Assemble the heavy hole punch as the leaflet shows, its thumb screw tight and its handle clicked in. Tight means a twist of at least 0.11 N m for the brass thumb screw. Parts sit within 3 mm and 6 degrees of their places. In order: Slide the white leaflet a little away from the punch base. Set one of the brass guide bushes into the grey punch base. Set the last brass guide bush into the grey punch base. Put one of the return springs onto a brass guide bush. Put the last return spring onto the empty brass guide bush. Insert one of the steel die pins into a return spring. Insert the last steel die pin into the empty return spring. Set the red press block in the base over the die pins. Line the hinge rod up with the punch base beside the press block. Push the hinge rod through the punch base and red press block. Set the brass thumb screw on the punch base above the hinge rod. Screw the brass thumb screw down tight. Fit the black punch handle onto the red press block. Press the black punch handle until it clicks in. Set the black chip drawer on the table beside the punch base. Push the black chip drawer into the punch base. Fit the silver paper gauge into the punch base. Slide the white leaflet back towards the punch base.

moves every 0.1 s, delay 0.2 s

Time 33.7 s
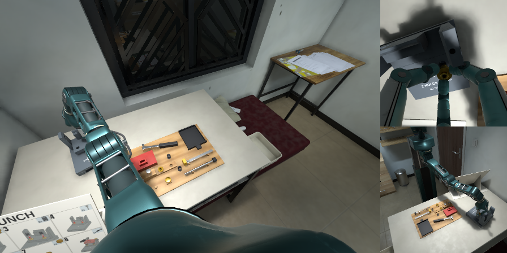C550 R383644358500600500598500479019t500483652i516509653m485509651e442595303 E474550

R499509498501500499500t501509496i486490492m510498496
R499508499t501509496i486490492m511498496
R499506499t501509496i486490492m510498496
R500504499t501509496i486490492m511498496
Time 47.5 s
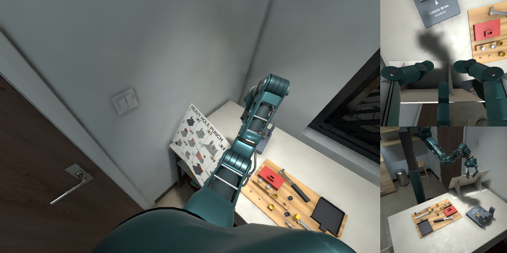C550 R568625364512599506501506400036t500474652i523513652m477513652e533612301 E474550

B543500499
B553500500
B560500500
R499500502 B563500500
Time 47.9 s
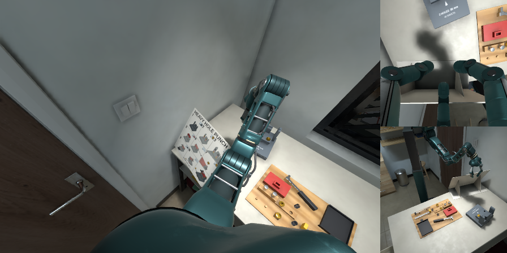C550 R568625364512599506502506400036t500474652i523513652m477513652e533612301 E474550

B563500500
B560500500
B554500500
B545500500
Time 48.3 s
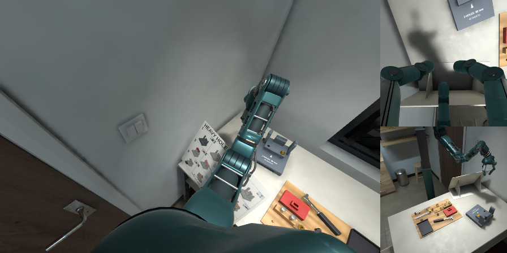C550 R568625363512599506501505400036t500474652i523513652m477513652e534612301 E474550

B534500500
B521500500
B508500499
B501500493
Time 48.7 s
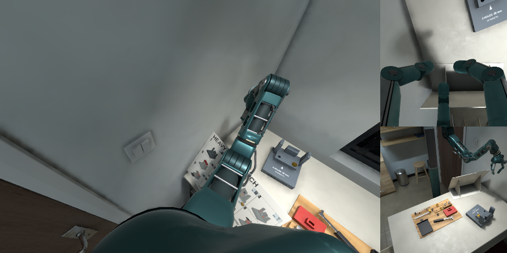C551 R568625363512599505501505400036t500474652i523513652m477513652e534612299 E474550

B499500484
B499500473
R500501501 B500500464
B500500454
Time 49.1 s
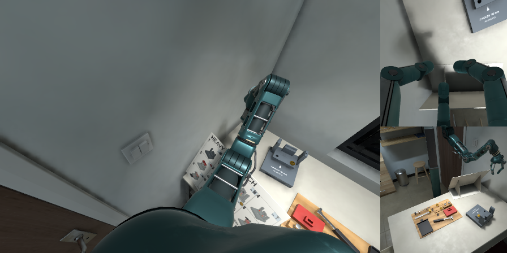C550 R568625364512599506501506400036t500474652i523513652m477513652e533612302 E474550

R501500500 B500500446
B500500438
R502499498 B500500432
R501500499 B500500426
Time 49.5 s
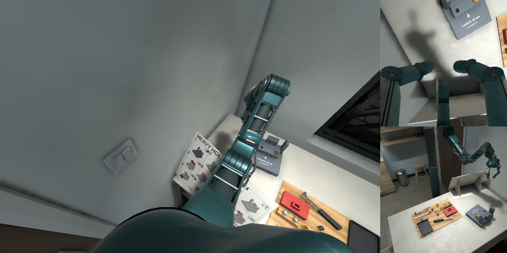C550 R568625363512599506501505400036t500474652i523513652m477513652e534612301 E474550

B500500423
B500500420
R500500500 B500500418
B500500417
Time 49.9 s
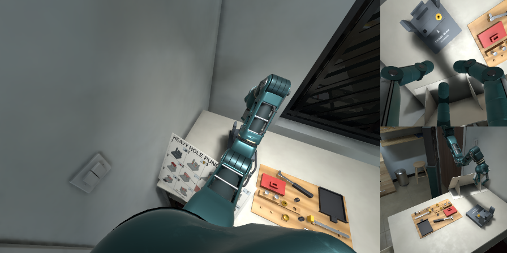C550 R568625363512599506501505400036t500474652i523513652m477513652e534612301 E474550

B500500418
B500500420
B500500424
B500500428
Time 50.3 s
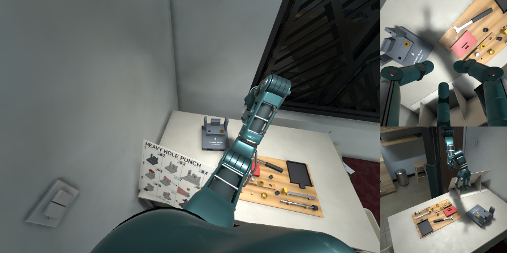C550 R568625363512599506501506400036t500474652i523513652m477513652e534612301 E474550

B500500434
B500500441
B500500449
R499500500 B500500458
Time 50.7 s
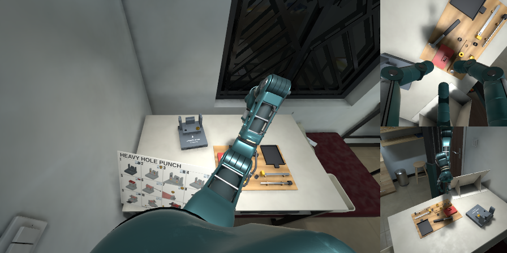C550 R569625363512599506501506400036t500474652i523513652m477513652e534612301 E474550

B500500468
R498500501 B500500477
B500500487
R498500500 B503500496
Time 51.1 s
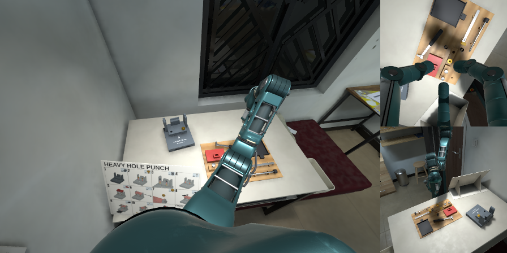C550 R568625363512599506501506400036t500474652i523513652m477513652e534612301 E474550

B514500500
B526500501
B530500501
R497502506 B521500501
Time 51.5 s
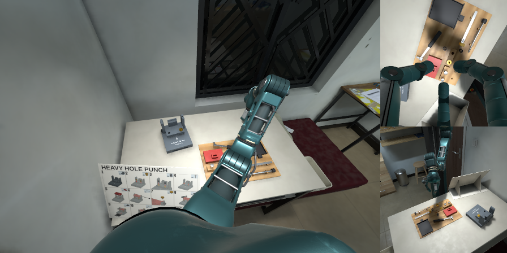C550 R568625364512599506501506400036t500474652i523513652m477513652e533612303 E474550

hold
hold
hold
hold
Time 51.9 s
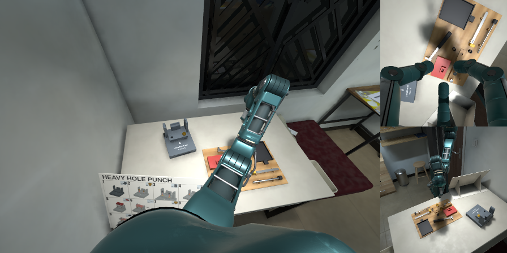C551 R568626363512599505501505400036t500474652i523513652m477513652e534612299 E474550

hold
hold
hold
hold
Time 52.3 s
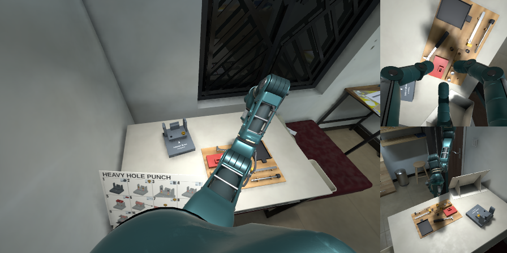C550 R568625363512599506502505400036t500474652i523513652m477513652e534612300 E474550

hold
hold
R497514495499496501500
R494529491499492501500
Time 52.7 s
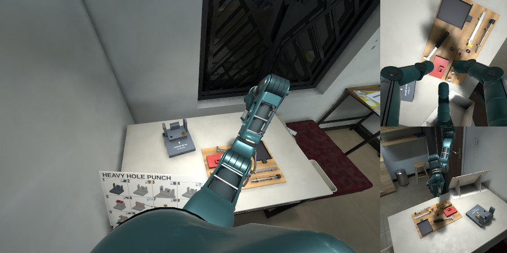C550 R568625364512599506501506400036t500474652i523513652m477513652e533612302 E474550

R494542484498488501500
R494547480498486502500
R493550478498485503500
R492550479498485503500
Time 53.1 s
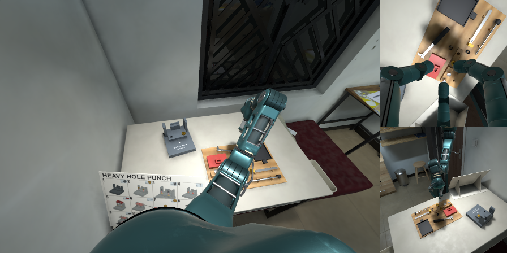C550 R566641357509599505517503402036t500474652i523513652m477513652e531622293 E474550

R492551479498485502500
R492551480498485502500
R492551480498485502500
R493550480498486502500
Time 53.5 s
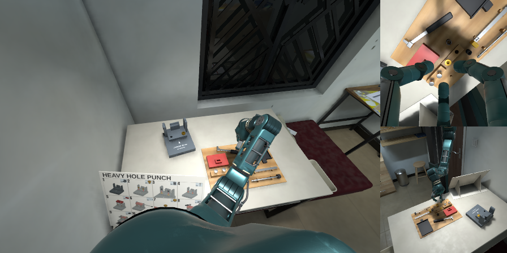C550 R562663348505600504539501408036t500474652i523513652m477513652e528632283 E474550

R493550479498486502500
R493548480498486503500
R493539484498488502500
R495529488499491501500
